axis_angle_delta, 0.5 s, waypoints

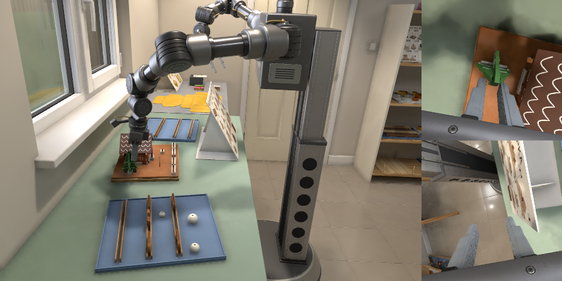R 312 -297 341, -48 24 -84, 87 3 -49, 40. L 595 294 93, 14 3 -99, 18 -98 0, 18. Base. Camera 228 1401 636, 6 -92 -38, -100 -8 3

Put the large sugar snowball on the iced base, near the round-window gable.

right position: 0.1 0.1 0.0; rotation: -1.00 0.02 -0.07 0.3
left position: -5.1 4.7 5.1; rotation: -0.04 0.29 0.96 6.4; gripper: 2.6
